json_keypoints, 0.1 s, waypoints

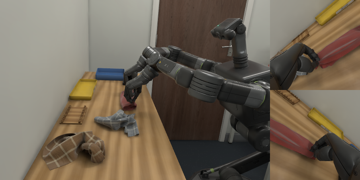R 623 -203 848, 1 4 -100, 100 -3 1, 0, tips 16 57 117, 25 45 123, 5 39 119, -10 44 56, -22 42 51. L 621 2 849, 0 -4 -100, -100 2 0, 0, tips 16 -44 123, 24 -54 125, 9 -55 125, -10 -43 56, -22 -42 51. Base. Camera 710 984 1231, -9 -94 -32, -100 8 6
{"right": {"points": [621.9, -207.7, 968.0, 612.8, -203.0, 848.0, 632.8, -203.6, 848.1], "thumb": [15.7, 57.5, 117.2], "index": [24.8, 44.7, 123.1], "middle": [5.0, 39.4, 119.0], "ring": [-9.7, 43.5, 55.7], "little": [-22.3, 41.8, 50.6]}, "left": {"points": [620.1, 7.2, 969.1, 610.5, 2.4, 849.1, 630.5, 1.9, 849.2], "thumb": [15.9, -44.5, 122.6], "index": [24.5, -54.0, 125.0], "middle": [9.1, -54.7, 124.6], "ring": [-9.8, -43.0, 56.1], "little": [-22.2, -42.2, 50.7]}, "base": [0.0, 0.0, 0.000]}

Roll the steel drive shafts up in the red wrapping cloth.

{"right": {"points": [623.1, -207.3, 969.1, 613.9, -202.6, 849.1, 633.9, -203.1, 849.2], "thumb": [18.6, 70.8, 108.7], "index": [18.9, 35.0, 118.0], "middle": [4.2, 36.6, 116.3], "ring": [-9.8, 43.2, 56.0], "little": [-22.0, 41.8, 51.0]}, "left": {"points": [620.5, 7.1, 969.4, 610.8, 2.3, 849.4, 630.8, 1.9, 849.5], "thumb": [19.8, -73.0, 107.0], "index": [20.1, -38.9, 117.7], "middle": [4.8, -40.2, 116.6], "ring": [-9.9, -43.1, 56.1], "little": [-21.8, -41.8, 51.0]}, "base": [0.6, -0.8, 0.000]}
